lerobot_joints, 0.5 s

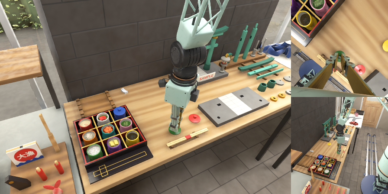R joints 93 47 119 0 14 -39, -5 -661 837, 0 0 -100, -81 -58 0, 13. Torso joints 188. Base. Camera 349 -229 1468, -33 -68 -66, -90 43 1
{"j1.pos": 93.0, "j2.pos": 47.4, "j3.pos": 119.1, "j4.pos": 0.2, "j5.pos": 13.7, "j6.pos": -38.7, "grip.pos": 7, "t1.pos": 187.6, "forward.pos": 0.0, "left.pos": 0.0, "turn_left.pos": 0.0}

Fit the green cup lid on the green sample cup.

{"j1.pos": 91.3, "j2.pos": 41.5, "j3.pos": 119.0, "j4.pos": 0.0, "j5.pos": 19.7, "j6.pos": -36.8, "grip.pos": 4, "t1.pos": 187.7, "forward.pos": 0.0, "left.pos": 0.0, "turn_left.pos": 0.0}
